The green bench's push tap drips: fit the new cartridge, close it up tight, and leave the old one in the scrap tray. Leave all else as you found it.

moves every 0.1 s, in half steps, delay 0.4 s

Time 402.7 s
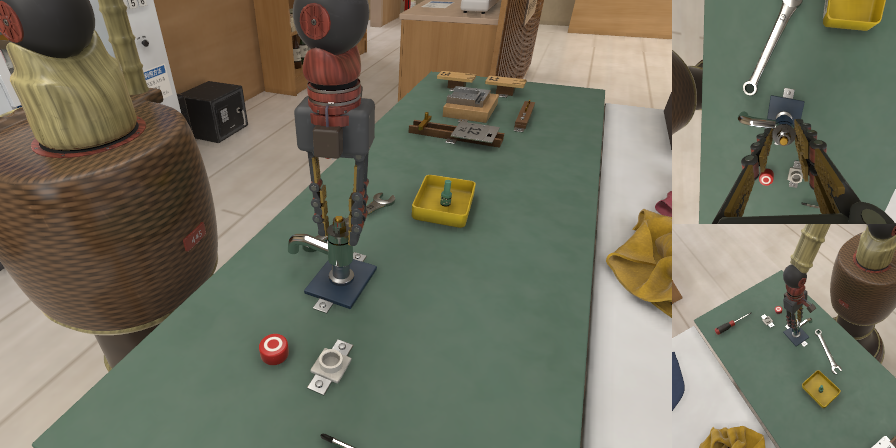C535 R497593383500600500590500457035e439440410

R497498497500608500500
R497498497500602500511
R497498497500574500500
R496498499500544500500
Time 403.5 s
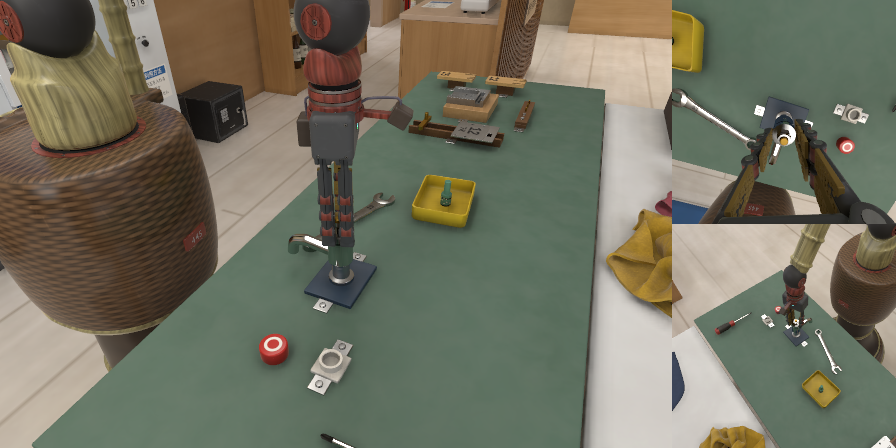C535 R497593383500600500482500402039e439440410

hold
hold
R497498501500458500500
R497498501500416500500
R498498499500394500500
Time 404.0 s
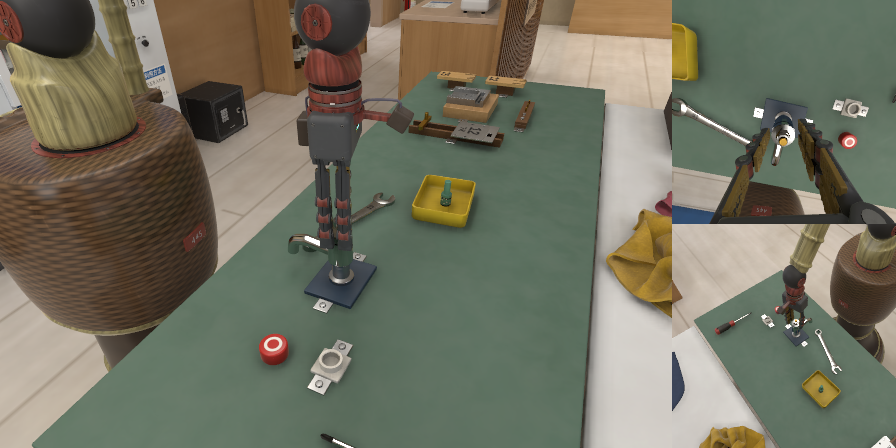C535 R497593383500600500479500402046e439440410

R498496499500392500500
R498496499500394500500
R498496499500394500500
R496498499500394500500
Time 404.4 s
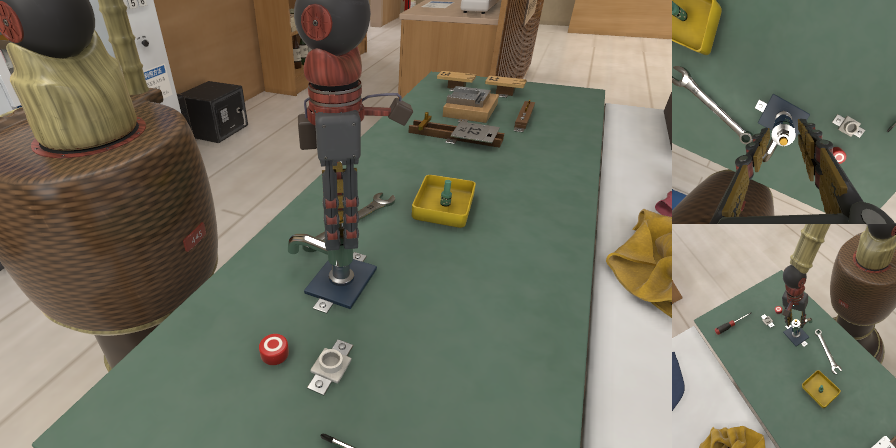C535 R497593383500600500526500404046e439440410

R498498499500394500500
R497498501500394500500
R498496499500392500500
R496496499500392500500
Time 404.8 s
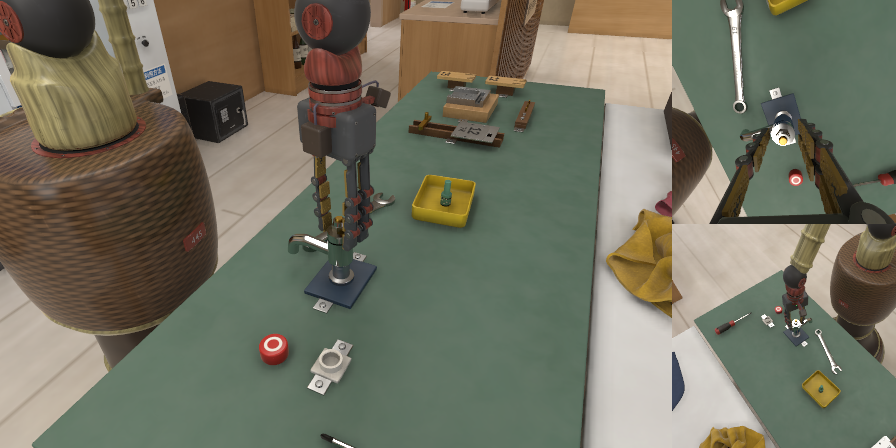C535 R497593383500600500580500441046e439440410

R498496499500394500500
R498498499502394501500
R498498499502394501500
R498498499500394500500
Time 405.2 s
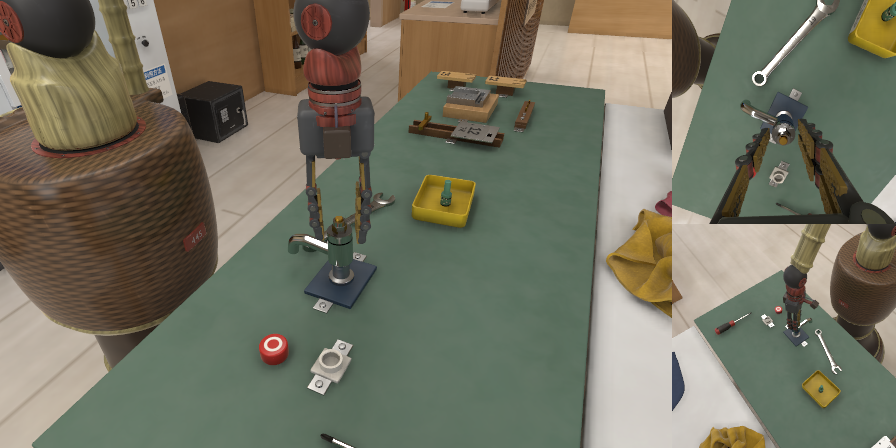C535 R497593383500600499597500522046e439440410

R497496501500394500500
R497496501500394500500
R498496499500394500500
R498498499500394500500
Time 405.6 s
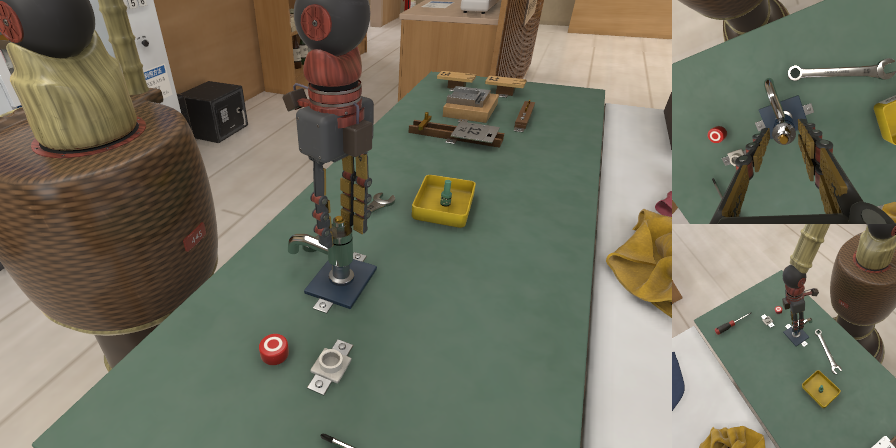C535 R497593383500600500556500583046e439440410

R498498499500394500500
R498498499500392500500
R496496499500398500476
R496496499500426500500
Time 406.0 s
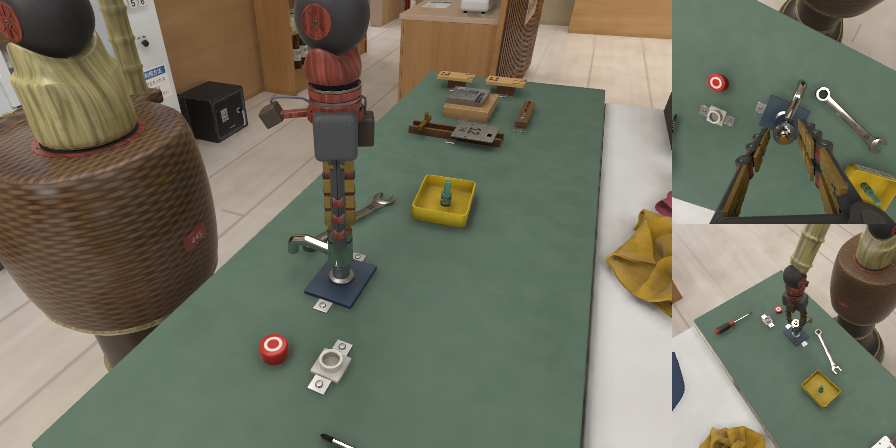C535 R497593383500600500483500599046e439440410

R498496499500458500500
R497498501500482500500
hold
hold
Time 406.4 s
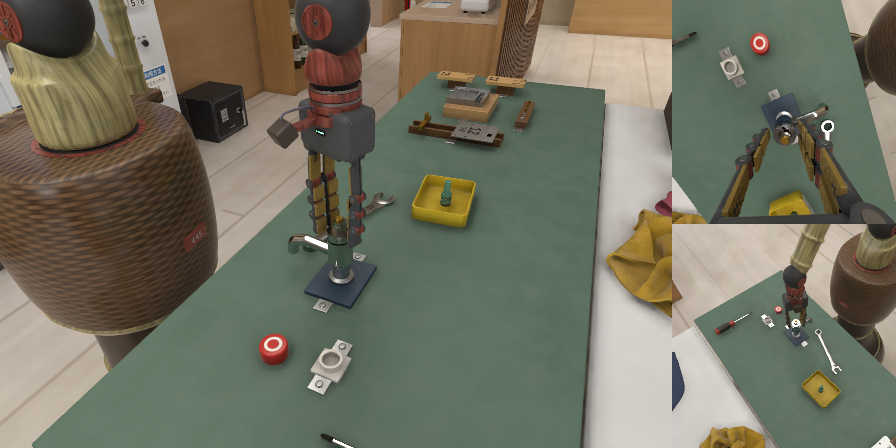C535 R497593383500600500425500566046e439440410

R498496499
hold
hold
R498496499501542498500
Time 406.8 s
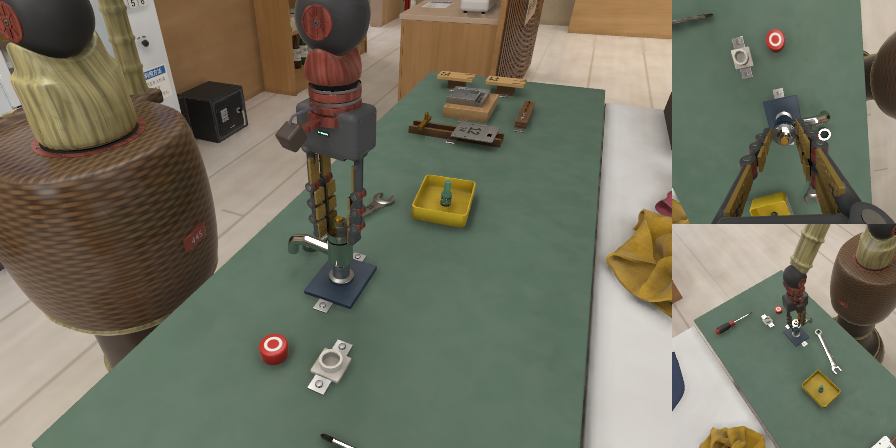C535 R497593383499600500420500560036e439440410

R498496499501586498500
R499496497500606500500
R499496497500606500500
R499496497500606500500
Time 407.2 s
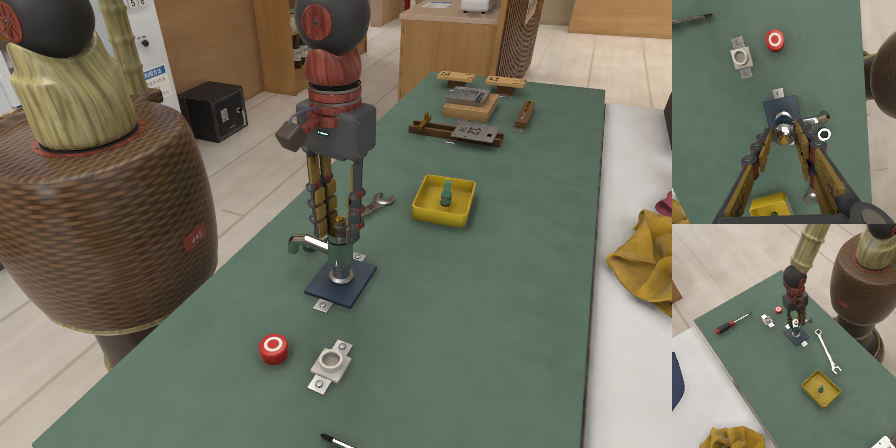C535 R497593383500600500426500567035e439440410

R499496497498606499500
R499496497498606499500
R499496497498608499500
R499496497498608499500
